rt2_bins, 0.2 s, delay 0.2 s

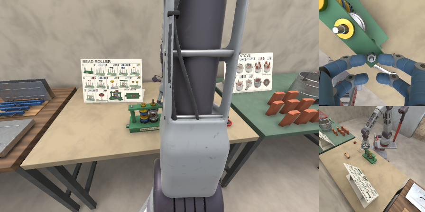R 546 -339 143, 0 0 -100, 4 -100 0, 18, tips 18 -17 131, 18 17 131, -18 15 130, -18 -14 130. Head -56 37. Camera 283 118 530, 45 -66 -60, -82 -57 0

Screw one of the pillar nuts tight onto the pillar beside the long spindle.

0 132 123 128 130 128 218 221 128 128 128 128 128 128 128 128 128 128 128 128 128 128
